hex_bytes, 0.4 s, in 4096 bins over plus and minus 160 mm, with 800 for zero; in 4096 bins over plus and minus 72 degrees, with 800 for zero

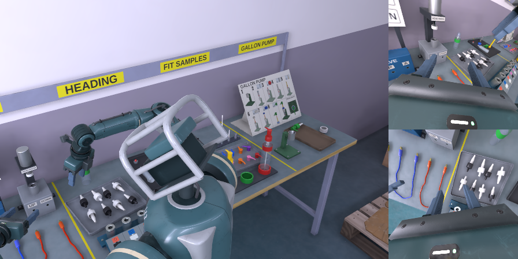R -427 811 1008, -29 95 12, 37 0 93, 48. L -580 861 883, 11 24 97, 99 0 -11, 76. Base. Camera 1052, 0 51 86, 100 0 0

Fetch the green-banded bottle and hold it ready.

A59C22A237C38138C090A8008008008008008004FE800800800
